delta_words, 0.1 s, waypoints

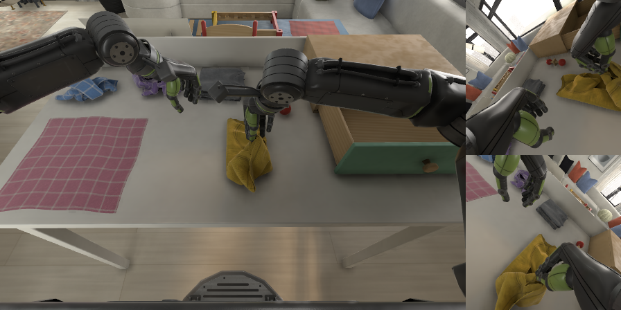R 47 411 358, 0 98 -17, -16 17 97, 0, tips 15 43 124, 22 48 125, 7 53 126, -12 47 122, -28 49 109. L -118 376 438, 0 100 0, -64 0 -77, 30, tips 15 -24 125, 21 -69 126, 4 -69 126, -12 -70 121, -28 -72 109. Base. Head 0 54. Camera 1377, 0 81 59, 100 0 0

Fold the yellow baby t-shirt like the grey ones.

R near 21 tipaway 1t506543472i495476486m498485492r500500500l500500500 L right 1 open 1t500500500i500500500m500500500r500500500l500500500 B499499500 E503498
